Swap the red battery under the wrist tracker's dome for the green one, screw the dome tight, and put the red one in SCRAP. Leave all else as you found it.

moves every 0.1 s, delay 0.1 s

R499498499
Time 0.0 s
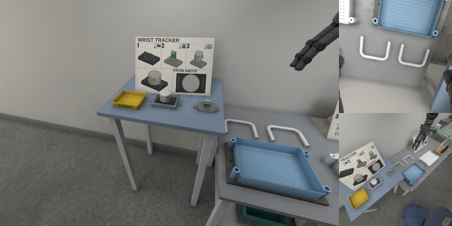C538 R628541367500600500401500512152t500408677i515590678m485590678e642448256 E506538

E490498
E465493
E432486
E400480
E381476
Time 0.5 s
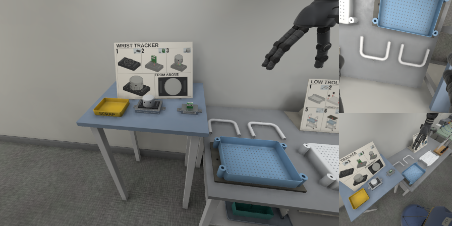C536 R593542393500600500401500489152t500408677i515590678m485590678e633449288 E493536

E378476
E394479
R499499498 E427485
hold
hold
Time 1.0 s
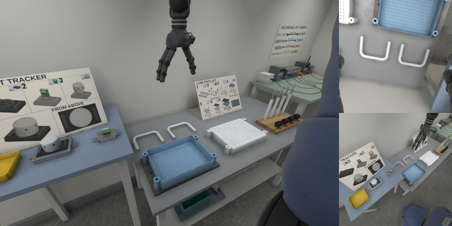C530 R502545417500600500418500442152t500408677i515590678m485590678e587451345 E464530

hold
hold
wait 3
B500500503
B500500512
B500500524
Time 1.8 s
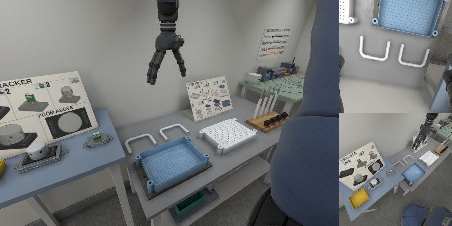C529 R499545417500600500419500441152t500408677i515590678m485590678e584451347 E463530

B500500535
B500500546
B500500556
B500500563
B500500570
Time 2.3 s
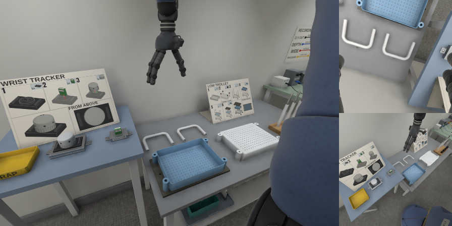C530 R498545417500600500419500441152t500408677i515590678m485590678e582451349 E463530

B500500576
B500500579
B500500578
B500500577
B500500575
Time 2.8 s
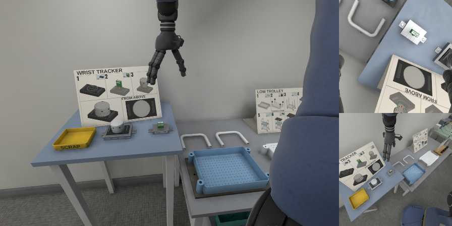C530 R499545417500600500419500441152t500408677i515590678m485590678e581451349 E463530

B500500570
B500500563
B500500553
B500500545
B500500534
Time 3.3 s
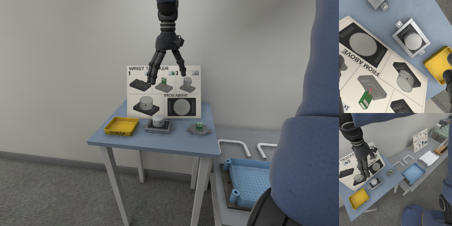C530 R499545417500600500419500441152t500408677i515590678m485590678e583451347 E463530

B500500522
B500500510
hold
hold
hold
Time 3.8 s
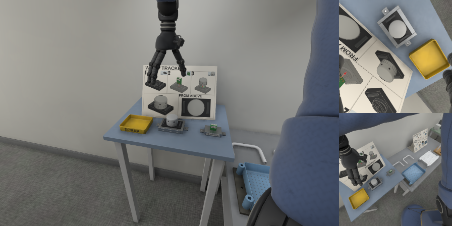C530 R499545417500600500419500441152t500408677i515590678m485590678e585451346 E463530

hold
R500503497500507500500t500507500i500493500m500493500
R502507495500515500500t500512500i500488500m500488500
R503514493500525500500t500511500i500489500m500489500
R503519491500533500500t500509499i500490499m500490499e511511507
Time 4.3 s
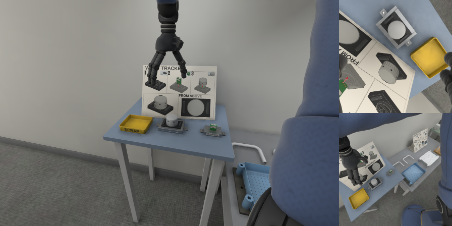C530 R499547417500600500411500454140t500418677i515580679m485580679e588454349 E463530

R504522490500538500500t500507500i500489500m500489500e510508504
R504521489501539500500t500506500i500489500m500489500
R504522488501539500500t500506500i500488500m500488500
R505524489500540500500t500507500i500491500m500491500
R505524490500541500500t500508500i500496500m500496500
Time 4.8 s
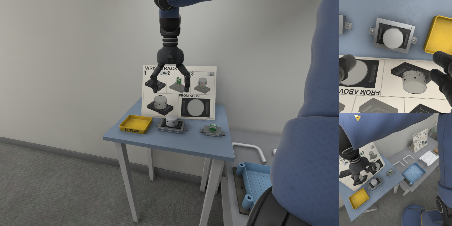C529 R501560412500600501403500523112t500429677i515563678m485563678e595460353 E463530

R504524490500541500500t500508500i500498500m500498500
R504523489500540501500t500499500i500497500m500497500e509510505
R504522489500538501500t500506501i500490500m500490500e508507502
R503516490500530500500t500503500i500499500m500499500
R502511494500520500500t500509500i500496500m500496500
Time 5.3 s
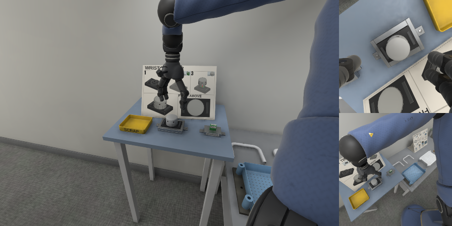C529 R504573407500600500443500582096t500437678i515555678m485555678e599466356 E463530

R501505497500510500500t500501499i500504500m500504500
R500501498500504500500
R500498498i500504500m500504500
hold
hold
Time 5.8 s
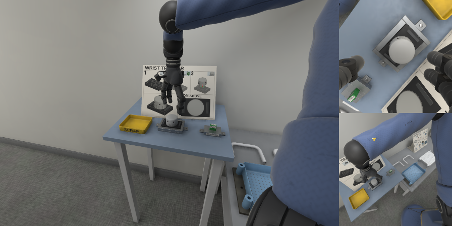C530 R504576406500600500455500589097t500439677i515559678m485559678e600467356 E463530

hold
R499498498
R498497497
hold
hold
hold
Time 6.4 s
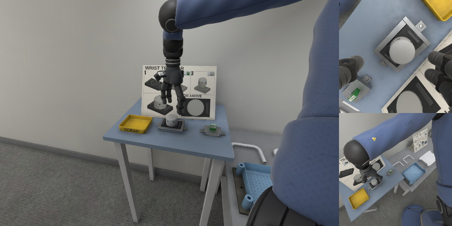C530 R504575406500600500455500589097t500439677i515559678m485559678e600467356 E463530

R500504500500503501500t500507500i500495500m500495500
R499511502500507501500t500513500i500489500m500489500
R499521504500511500500i500489500m500489500
R498528505500514500500t500509500i500488500m500488500
R498532504500513500500t500511500i500488500m500488500
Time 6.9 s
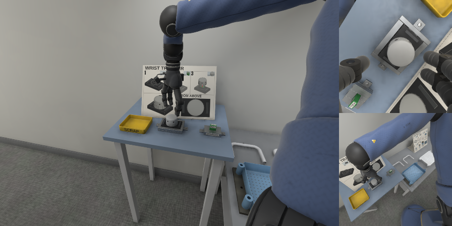C529 R503582407500600500466500594075t500451677i515549678m485549678e599471361 E463530

R498530503501509500500t500511500i500488500m500488500
R499523501501505500500t500507500i500493500m500493500
R500515499t500505499i500495499m500495499
R500506498t500512497i500491498m500491498
Rt500519495i500486497m500486497
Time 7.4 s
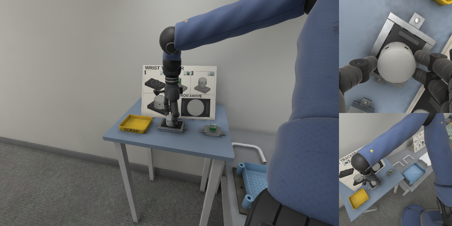C530 R503595409500600500478500597052t500462676i515537678m485537678e598476365 E463530

Rt500519495i500485497m500485497
Rt500519495i500484497m500484497
R500499499500499500500
R500499499500495500500
R500499499500490500500
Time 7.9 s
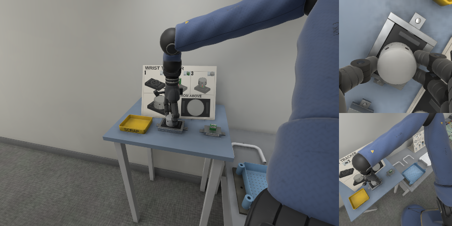C530 R503595409500600500475500597049t500464676i515536678m485536678e598476365 E463530

R500499498500480500500
R500499498500470500500
R500499499500460500500t500518496i500486497m500486497
R500499499500453500500
R500499499500451500500e497496498
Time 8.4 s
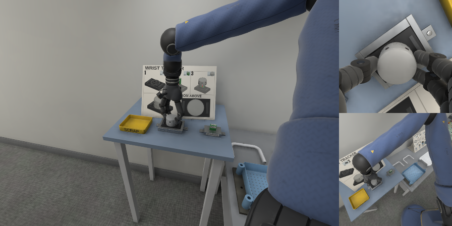C530 R503595409500600500426500567049t500464676i515536678m485536678e597473363 E463530

R499499499500450500500t500517495
R499499499500451500500
R499499498500451500500i500487497m500487497
R499499498500451500500t500517496
R499499498500450500500
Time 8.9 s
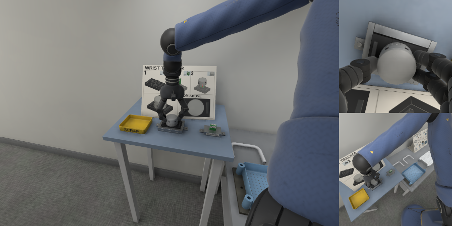C530 R503595409500600500402500482049t500464676i515536678m485536678e594468361 E463530

R499499498500451500500
R499499498500451500500
R499499498500451500500
R499499498500451500500
R499499498500451500500
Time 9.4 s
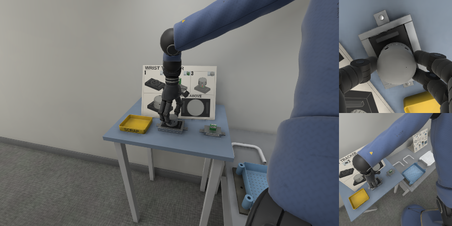C530 R503595410500600500453500412049t500463676i515535678m485535678e590462357 E463530

R499499498500451500500
R499499497500451500500
R499500497499450500500
R499500497499451500500
R499500497500451501500
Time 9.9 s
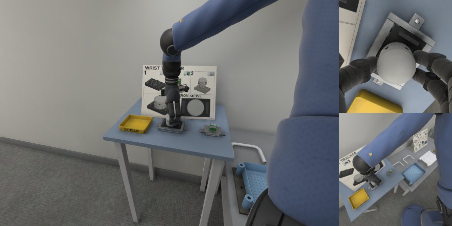C530 R502595410500600500541500409049t500463676i515535678m485535678e585456354 E463530

R500499497500451501500
R500499497500451500500
R499500498500451500500
R500500498500451500500
R500499498500451500500
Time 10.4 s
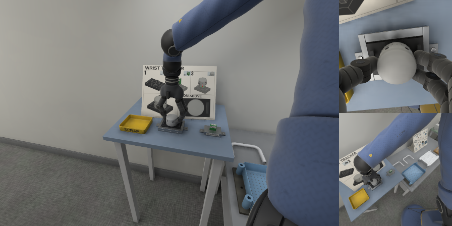C529 R502595409500600500597501476049t500464676i515536678m485536678e580451349 E463530

R500500498500451500500
R500500498500451500500e490494497
R500499498500451500500e495498500
R500500498500451500500e499502502
R500500498500451500500e500503503
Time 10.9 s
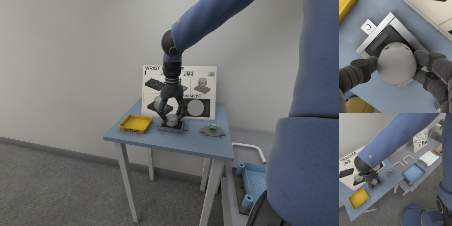C529 R503595409499600500579500561049t500464676i515536678m485536678e576448347 E463530

R500500498500454500500e506507507
R500500498500461500500e518518516
R500500499500473500500e521522518
R500500499500487500500
hold
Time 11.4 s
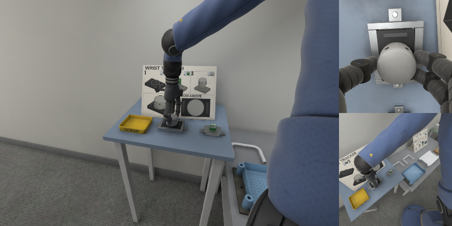C530 R503595409499600500531500595049t500464676i515536678m485536678e582453351 E463530

hold
R500498499
hold
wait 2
R499499498500499500500t500516496i500488498m500488498e503506506
R499500498t500507498i500494499m500494499e505509509
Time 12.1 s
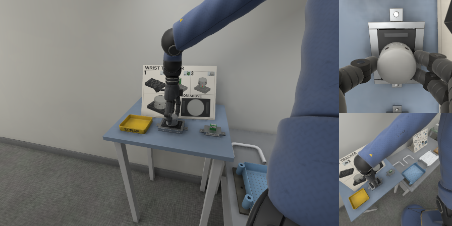C530 R503594409500600500531500595049t500464676i515536678m485536678e583453351 E463530

Rt500499500i500500499m500500499e507511510
R499500499500503500500t500498500i500502500m500502500e510515511
R499500499500514500500t500497500i500503500m500503500e520528519
R499499498500525500500t500496500i500504500m500504500e527539526
R500499499500537500500t500494500i500506500m500505500e521533523
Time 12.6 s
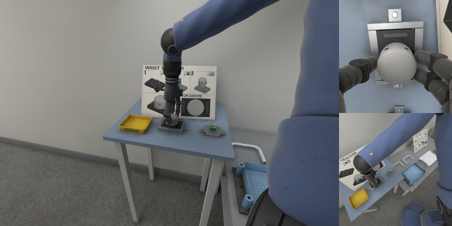C529 R503594409499600500543500590056t500461676i515539678m485539678e592464358 E463530

R500499499500545499500i500504500
R498498498500547499500
R498498498500545499500t500499500e501506504
R499498499500545500500
R500499499501547500500
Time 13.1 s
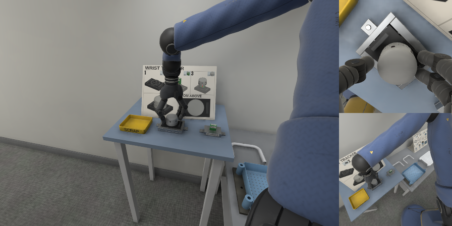C530 R502595409500600500595500530065t500455676i515543678m485543678e595470362 E463530

R500499499501548500500
R500499499500549500500
R500498499500550500500
R500498499500550500500
R499498499500549500500e504512508
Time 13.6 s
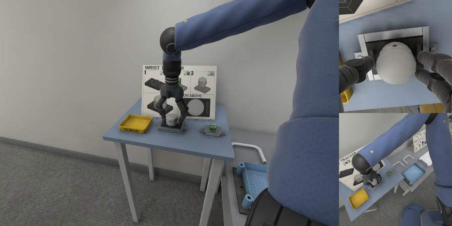C530 R502595409500600500582500443065t500455676i515543678m485543678e597474364 E463530

R500499499500550500500
R500499499500550500500
R500499499500549499500
R500498499500548499500e503511507
R500498499500547500500
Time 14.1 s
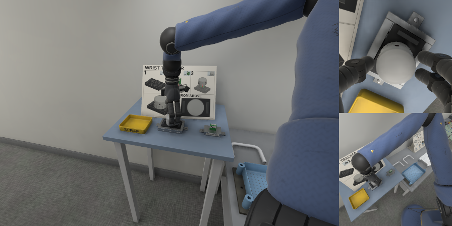C530 R502595409500600500504500400065t500455676i515543678m485543678e599478367 E463530

R501499499500548500500
R500498499500546500500
R500498498500540500500e498496498
R500499498500532500500
R500498498500519500500
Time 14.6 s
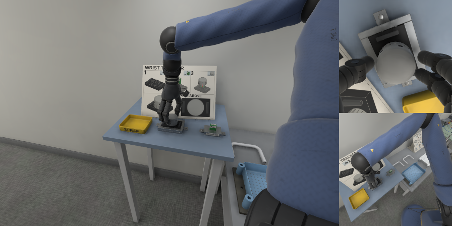C530 R503595409500600500430500429065t500455676i515543678m485543678e599479367 E463530

R500499499500507500500
hold
hold
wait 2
R501498499
hold
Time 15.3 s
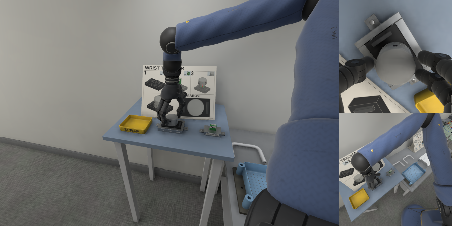C530 R503595409500600500422500437065t500455676i515543678m485543678e600479367 E463530

R500498498
hold
hold
hold
R500498499500499500500t500507500i500493500m500493500
R500498499500498500500t500502500i500499500m500499500
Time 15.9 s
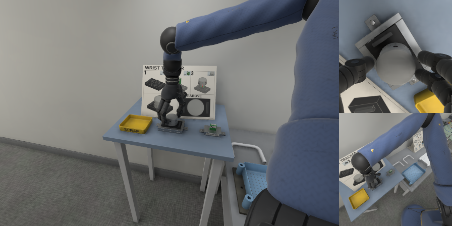C530 R503595409500600500422500437064t500456676i515543678m485543678e600479367 E463530

R500499499500498500500t500508499i500494500m500494500
R500499499501498500500t500505500
R500499500501498500500
R500498500500496500500t500500501i500500501m500500501
R500499499500490500500t500507498i500494499m500494499
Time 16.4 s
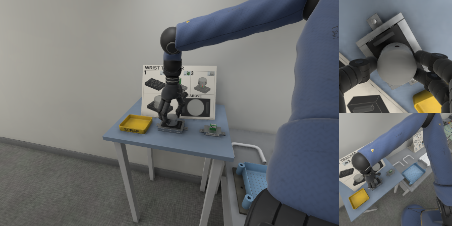C530 R503595410500600500425500434053t500462676i515538678m485538678e600479367 E463530

R500499499500483500500t500515496i500488497m500488497e496493497
R499499499500470500500t500520494i500484496m500485496e492486494
R499499498500458500500t500518495
R499499498500453500500t500519495i500484497m500485497
R499498499500453500500i500485497
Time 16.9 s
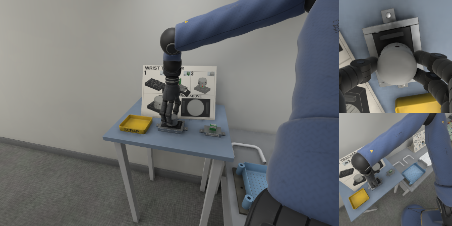C530 R503595410500600500468500405050t500464676i515536678m485536677e596473364 E463530

R499498499500452500500
R499499498501452500500
R499499498500452500500
R500498498500452500500e497496497
R499499498500452501500
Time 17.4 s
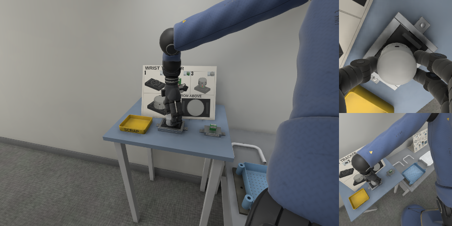C530 R502595410501600500554500416049t500464676i515536678m485536678e593467361 E463530

R500499497500452501500
R500499497500452500500
R499499497500452500500
R500499497500451500500
R500499497500450500500
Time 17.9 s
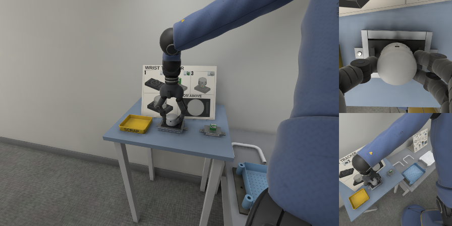C530 R502595409500600500600500491049t500464676i515536678m485536678e589461357 E463530

R500499497500450500500
R500499498500450500500
R501499498500449500500e495493496
R501499498500450501500
R501499498500458501500e507508505
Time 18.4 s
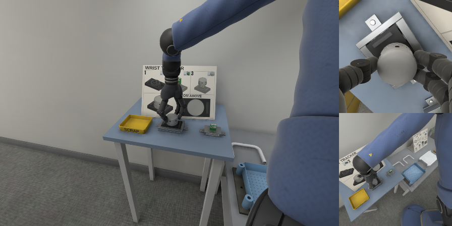C529 R503595409500600500566500575049t500464676i515536678m485536678e585456353 E463530

R500499498500468500500e517523516
R500499499500481500500e515522515
R500499499
hold
hold
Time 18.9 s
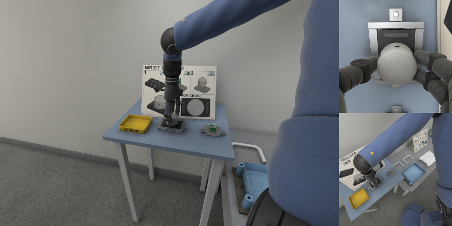C530 R503594409500600500531500595049t500464676i515536678m485536678e590461356 E463530

R500499499500499500500t500511498i500491499m500492499
R500499499t500501500i500499500m500499500
Rt500499500i500501500m500501500
R500499499500504500500t500498500i500503500m500503500
R499499499500514500500t500497500i500504500m500504500
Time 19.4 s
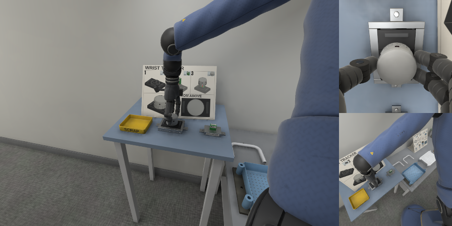C530 R503594409500600500531500595053t500462676i515538678m485538678e590462356 E463530

R499499499500525500500t500495500i500505500m500505500
R499499499500537500500t500495500
R500498499500545500500e507513510
R499498499500549500500
R499499499500550500500
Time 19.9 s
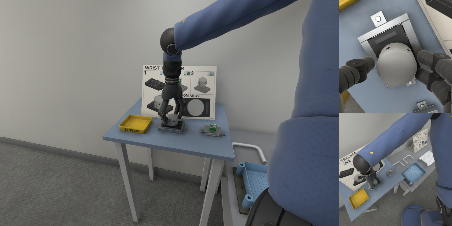C530 R503595409500600500580500560063t500456676i515543678m485542678e593466360 E463530

R499499499500550500500
R500498499500550499500e506514509
R499498499500549499500e510521513
R500499499500550500500
R500499500500550500500
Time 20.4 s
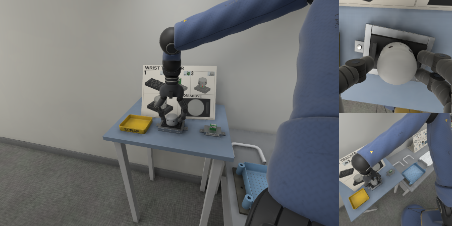C530 R502595409500600500596500471064t500456676i515543678m485543678e597474364 E463530

R500498499501549499500e504511507
R500498499501549499500
R500498499500549500500
R500499499500550500500
R500499499500549500500e505512507
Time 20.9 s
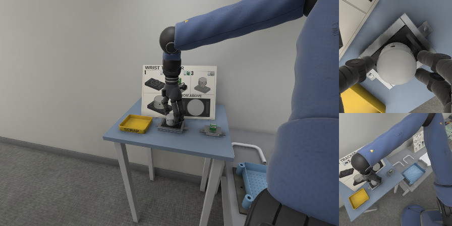C530 R503594409500600500534500406064t500456676i515543678m485543678e599478366 E463530

R500498499500548500500
R501498499500547500500
R501499499500547500500
R501499498500545500500
R500499498500538500500e495490495
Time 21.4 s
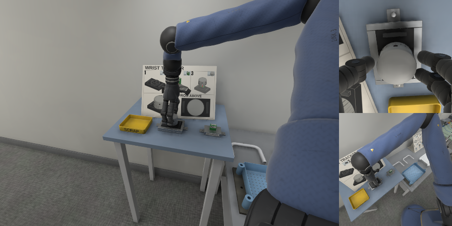C530 R503595410500600500448500415064t500456676i515543678m485543678e601482368 E463530

R499498498500528500500e492484492
R499497498500515500500
R500498499500505500500
hold
hold
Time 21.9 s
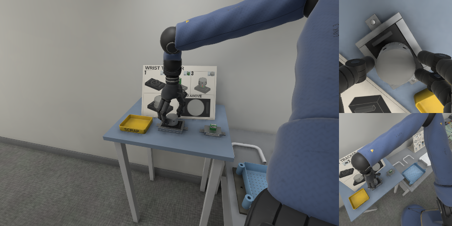C530 R503594410500600500422500438064t500456676i515543678m485543678e599477366 E463530

R500499498500499500500t500505500i500494500m500494500
R500498498500498500500t500501500i500499500m500499500
R500498498500497500500t500506500i500496500m500496500
Rt500503500i500497500m500497500
R499499499501498500500t500504500i500495500m500495500
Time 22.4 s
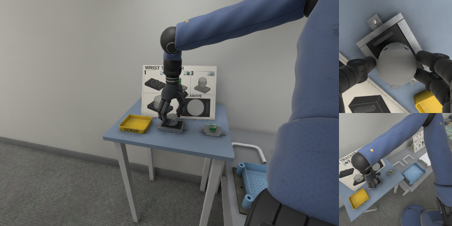C530 R503595409500600500424500435056t500460676i515540678m485539678e599477366 E463530

R499499499501496500500t500504500i500495500m500495500
R500499498500490500500t500499500i500499500m500495500
R500499498500483500500t500507499i500495499m500495499
R500499499500470500500t500515497i500489498m500491498e493488494
R499499499500458500500t500521495i500485497m500487497
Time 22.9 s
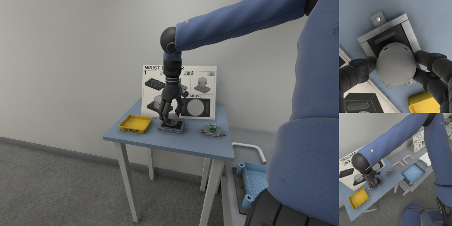C530 R503595409500600500439500421051t500462676i515536678m485535678e597474364 E463530

R499499499500452500500t500519495m500486497
R499499499500450500500t500519495i500485497m500485497
R499499499500451500500t500518495i500486497m500486497
R499499498500451500500t500517496
R499499498500451500500t500516496i500487497m500487497e496494497
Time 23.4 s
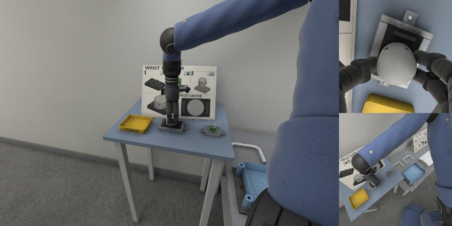C530 R503595410500600500523500403049t500464676i515535678m485535678e593467361 E463530

R499499498500451500500
R500499498500451500500
R499498498500451501500m500488497
R499498498500452501500
R500498498500451500500
